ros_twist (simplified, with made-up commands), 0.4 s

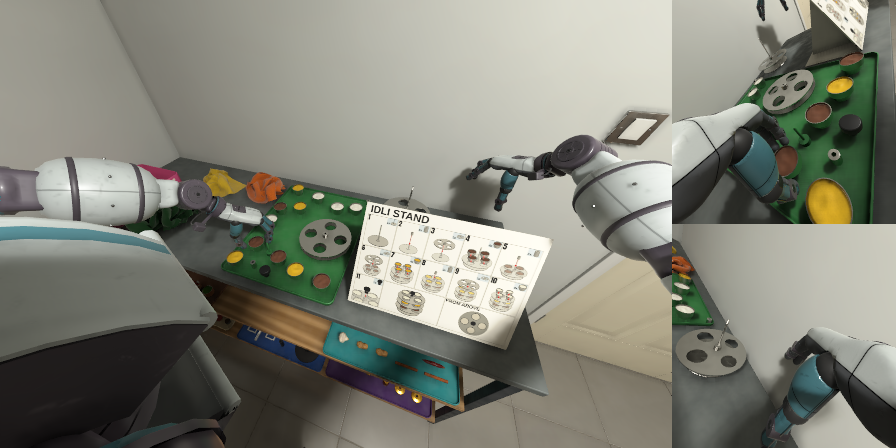R 960 103 194, 11 18 -98, 52 83 21, 119, tips 21 -14 152, 30 130 154, 6 130 154. L 365 625 42, 0 0 -100, -93 37 0, 62, tips 22 -17 153, 33 -99 155, 9 -99 154. Base. Head 42 43. Camera 160 56 630, 54 49 -69, 67 -74 0

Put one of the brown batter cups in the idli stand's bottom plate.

right_twist: {linear: {x: 0.000, y: 0.000, z: 0.000}, angular: {x: 0.00, y: 0.00, z: 0.00}}
right_gripper: {position: 0.119}
right_thumb: {thumb_x: 0.000, thumb_y: 0.000, thumb_z: 0.000}
right_index: {index_x: 0.000, index_y: 0.000, index_z: 0.000}
right_middle: {middle_x: 0.000, middle_y: 0.000, middle_z: 0.000}
left_twist: {linear: {x: 0.000, y: 0.000, z: 0.000}, angular: {x: 0.00, y: 0.00, z: 0.00}}
left_gripper: {position: 0.047}
left_thumb: {thumb_x: 0.000, thumb_y: -0.019, thumb_z: -0.002}
left_index: {index_x: 0.000, index_y: 0.011, index_z: -0.002}
left_middle: {middle_x: -0.003, middle_y: 0.012, middle_z: -0.002}
cmd_vel: {linear: {x: 0.000, y: 0.000}, angular: {z: 0.000}}
head: {pan: 0.00, tilt: 0.00}
